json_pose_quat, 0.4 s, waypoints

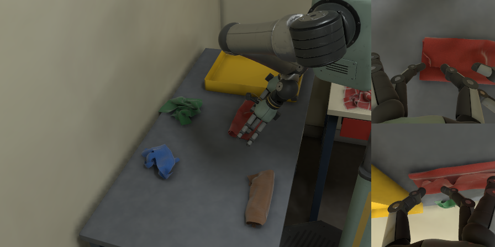R 417 -175 45, 53 18 -83, -26 97 4, 30, tips 0 -25 145, 23 102 129, 0 23 147, -23 102 130. L 377 -7 42, 52 18 -83, 27 -96 -4, 31, tips 0 25 145, 23 -102 130, 0 -23 146, -23 -101 130. Base. Camera -214 1048 998, 52 -60 -61, -79 -61 -7
{"right": {"position": [0.417, -0.175, 0.045], "rotation": [0.288, -0.119, 0.949, 0.058], "gripper": 0.030, "thumb": [0.000, -0.025, 0.145], "index": [0.023, 0.102, 0.129], "middle": [0.000, 0.023, 0.147], "ring": [-0.023, 0.102, 0.130]}, "left": {"position": [0.377, -0.007, 0.042], "rotation": [0.059, -0.950, -0.125, -0.281], "gripper": 0.031, "thumb": [0.000, 0.025, 0.145], "index": [0.023, -0.102, 0.130], "middle": [0.000, -0.023, 0.146], "ring": [-0.023, -0.101, 0.130]}, "base": [0.000, 0.000, 0.000]}

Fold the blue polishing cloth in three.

{"right": {"position": [0.413, -0.179, 0.048], "gripper": 0.031, "middle": [0.000, 0.024, 0.146], "ring": [-0.023, 0.103, 0.129]}, "left": {"position": [0.373, -0.003, 0.044], "gripper": 0.030, "index": [0.023, -0.102, 0.129], "middle": [0.000, -0.023, 0.147], "ring": [-0.023, -0.102, 0.129]}}
